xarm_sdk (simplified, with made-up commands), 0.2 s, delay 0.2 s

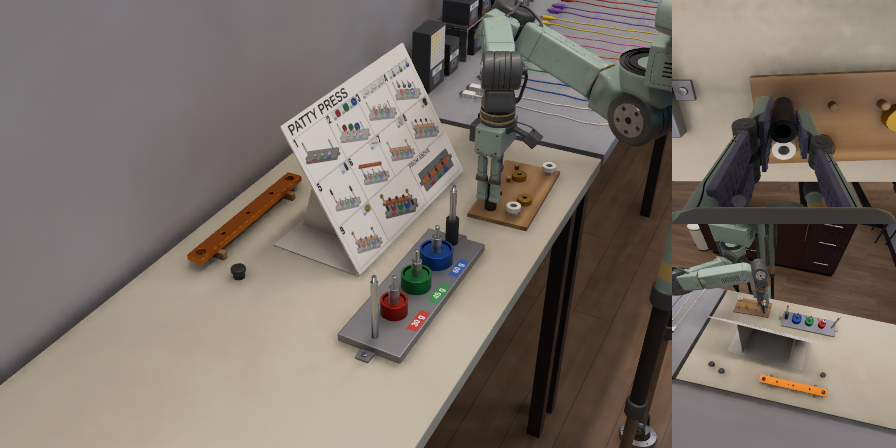R 446 228 916, 0 0 -100, 0 -100 0, 22. Base. Camera -9 1510 1756, 44 -70 -56, -86 -51 -4
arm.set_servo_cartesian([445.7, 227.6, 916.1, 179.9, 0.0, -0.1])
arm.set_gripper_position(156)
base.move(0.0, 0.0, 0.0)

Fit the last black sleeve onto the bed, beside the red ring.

arm.set_servo_cartesian([445.7, 227.7, 924.0, 179.9, 0.0, -0.1])
arm.set_gripper_position(134)
